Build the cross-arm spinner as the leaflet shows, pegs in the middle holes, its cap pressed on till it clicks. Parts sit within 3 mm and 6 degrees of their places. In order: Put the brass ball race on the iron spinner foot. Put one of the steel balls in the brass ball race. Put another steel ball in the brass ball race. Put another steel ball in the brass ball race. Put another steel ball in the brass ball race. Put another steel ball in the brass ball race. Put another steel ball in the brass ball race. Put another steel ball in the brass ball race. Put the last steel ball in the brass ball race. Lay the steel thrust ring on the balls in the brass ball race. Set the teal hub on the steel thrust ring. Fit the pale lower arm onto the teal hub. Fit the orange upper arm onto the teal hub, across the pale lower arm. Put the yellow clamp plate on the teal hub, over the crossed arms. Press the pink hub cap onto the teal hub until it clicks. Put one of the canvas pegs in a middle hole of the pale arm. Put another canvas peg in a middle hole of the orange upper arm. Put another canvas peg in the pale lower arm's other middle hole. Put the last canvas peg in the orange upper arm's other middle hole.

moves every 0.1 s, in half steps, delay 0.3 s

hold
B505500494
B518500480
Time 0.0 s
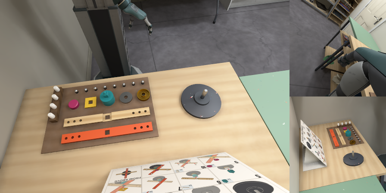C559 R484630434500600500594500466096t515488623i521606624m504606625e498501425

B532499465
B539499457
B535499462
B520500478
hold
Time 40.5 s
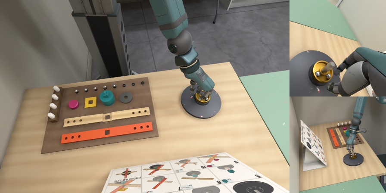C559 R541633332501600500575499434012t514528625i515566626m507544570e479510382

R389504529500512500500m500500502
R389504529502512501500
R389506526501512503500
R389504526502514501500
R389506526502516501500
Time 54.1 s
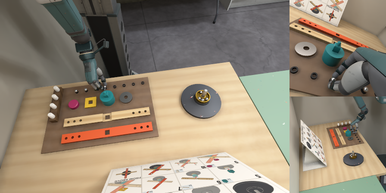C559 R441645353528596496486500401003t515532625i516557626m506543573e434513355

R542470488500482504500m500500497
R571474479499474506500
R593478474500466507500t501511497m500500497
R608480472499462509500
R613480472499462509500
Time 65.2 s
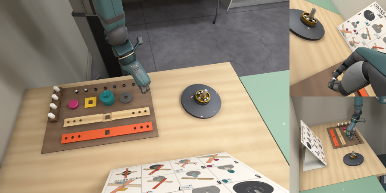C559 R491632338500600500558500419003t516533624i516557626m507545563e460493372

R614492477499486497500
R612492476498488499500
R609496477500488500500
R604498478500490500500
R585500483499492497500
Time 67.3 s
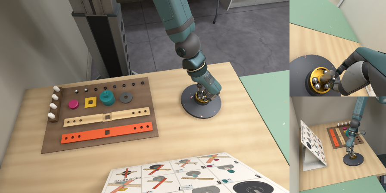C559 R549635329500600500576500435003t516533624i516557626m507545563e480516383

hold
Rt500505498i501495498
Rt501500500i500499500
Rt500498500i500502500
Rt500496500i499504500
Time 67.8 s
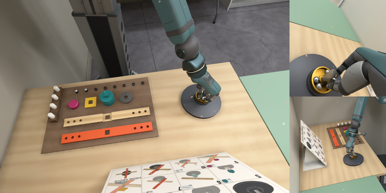C559 R549636329500600500576500435003t516533624i516557626m507545563e480517383

Rt500496500i500505500
hold
Rt500501500i500504500m500499505
Rt499501500m500500504
R496492500m500499507
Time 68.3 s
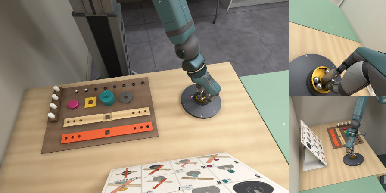C559 R549636329500600500576500435009t516529624i515561626m507545563e480517383

R490480501
R472474504500502500500t500498500i500502499m499500503
R447484510500506500500m499500502
R423492512500508500500m500500502
R402494516500510500500i499501500m500500502
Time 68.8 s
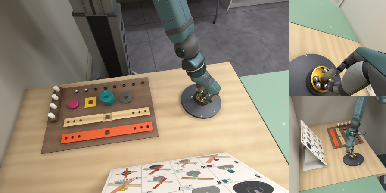C559 R548634329500600500576500435010t515529624i516565626m507544570e480515383

R392494517500512500500m500500502
R386494518502512501500
R386496518502512501500
R386496518502514501500m500499501
R385496517502516501500
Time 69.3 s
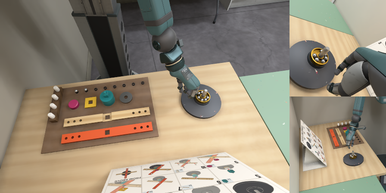C559 R528631333501600499571499430013t515527624i515567625m506544573e474502380

R385494517500516500500
R385494517499516502500
R385494517501518503500
R385496517502520501500
R384496514500522500500
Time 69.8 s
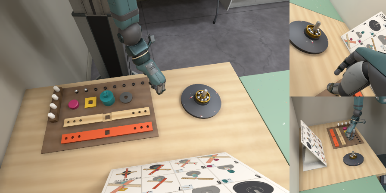C559 R498630338501600500561499421013t515527624i515567625m506543574e464492376

R383496516500524500500
R383494516502524501500
R383494516502526501500
R383496516499528502500
R382500518499528502500
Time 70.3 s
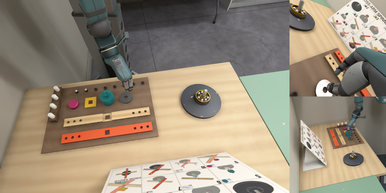C559 R469628342501600500545499411013t515527624i515567625m506543574e451488370

R382504518502530501500
R385516517502532501500
R393532515500532500500
R407540514499528502500
R428538511499520502500
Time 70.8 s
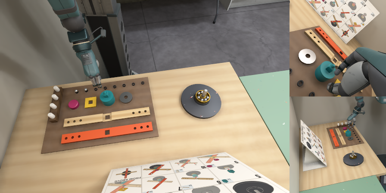C559 R440628347500600500521500402013t515527624i515567625m506543574e432488363

R452528506499514502500
R477514503
hold
R498500499
R498500499
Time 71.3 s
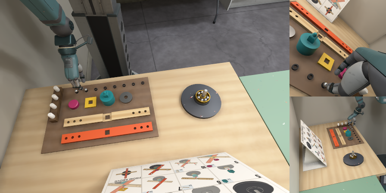C559 R420636350500600500500500400013t515527624i515567625m506543574e416498357

R500512500
R506534501502498501500
R509546501
R505540499500498500500
R501524498
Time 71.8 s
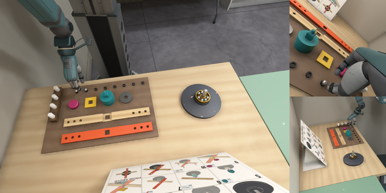C559 R419637350500600499499499400013t515527624i515567625m506543574e415500356

R500510500
hold
hold
Rt500504500i500496500
hold
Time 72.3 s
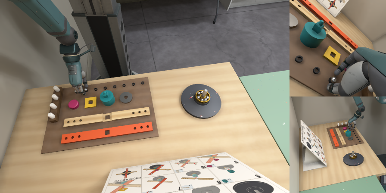C559 R420645350500600500500500400013t515527624i515567625m506543574e416508354

Rt500504500
Rt500504500i501496500
Ri501496500
Rt500504500
Rt500499500i500496500
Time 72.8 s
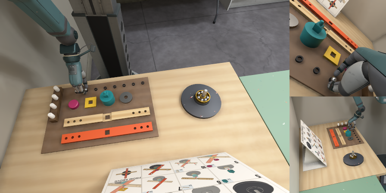C559 R420645350500600500500500400007t515531624i515563625m506543574e416508354

Ri500496500
Rt500502500i500499500
Rt500507498i500496498m500500499
Rt501511497i501493497m500500497
Rt501511497i502491497
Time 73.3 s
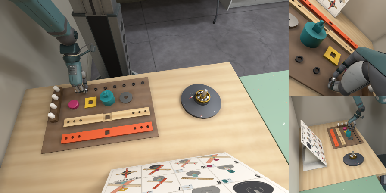C559 R420645350500600500500500400004t515532624i516559626m506543574e416508354

R500492500m500500497
R500478500m500500497
R503460499500498500500i501491497m500500497
R513440498500496500500m500500497
R535440493500488500500
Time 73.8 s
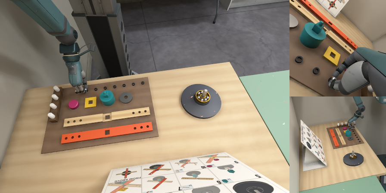C559 R420644350500600500500500400001t515535624i517559625m506543571e416508354

R566458488500480500500m500500497
R592476483500472500500
R607486478500468500500
R614490477500468500500m500500497
R617492479501470498500
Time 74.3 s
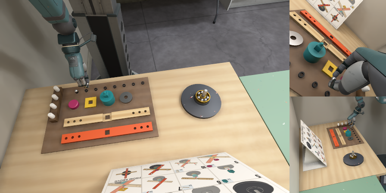C559 R429632349500600500511500401001t515535624i516559625m506543567e422494359

R617492479501472498500
R617492479501472498500m500501499
R619492481500474500500
R619490481499476497500
R617490479499478497500
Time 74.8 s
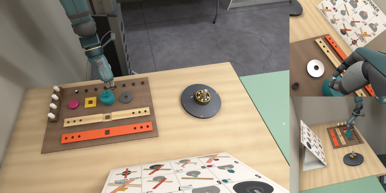C559 R458630343500600500538500407001t515535624i516559625m506544564e443489365

R616490481500480500500
R616490481500480500500
R616490481500482500500
R615492480499484497500
R615492480499486497500
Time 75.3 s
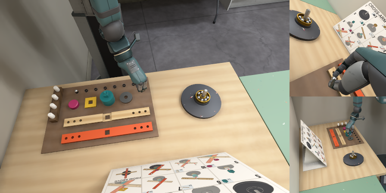C559 R488627337500600500556500417002t515535624i516559625m506544563e457488373

R615492480500486500500
R615494480500486500500
R612502481498486499500
R609512482498488499500
R595520482499492497500
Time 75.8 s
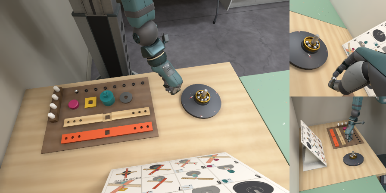C559 R517626331499600501567501426002t515535624i516559625m506544563e468493379

R573524488499494497500
R545518495
R520508498498498499500
hold
hold
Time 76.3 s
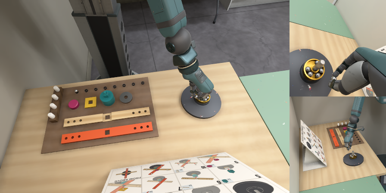C559 R541630327500600500574500432002t515535624i516559625m506544563e477507381

R509508508500498500500
R521516515500496500500
R523522516500496500500
R517522510
R509520505500498500500
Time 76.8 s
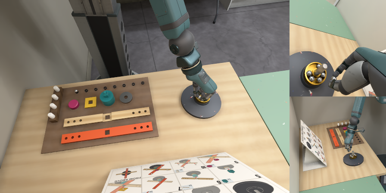C559 R544631328500600500575500433002t515535624i516559625m506544563e478510381

R503516502
hold
hold
hold
hold
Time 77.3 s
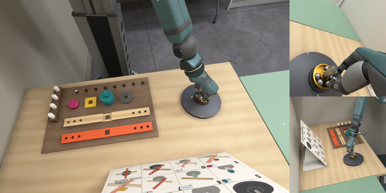C559 R547636330500600500576500435002t515535624i516559625m506544563e480516382

hold
hold
hold
Rt502507498i501493498
Rt501503499i500497499
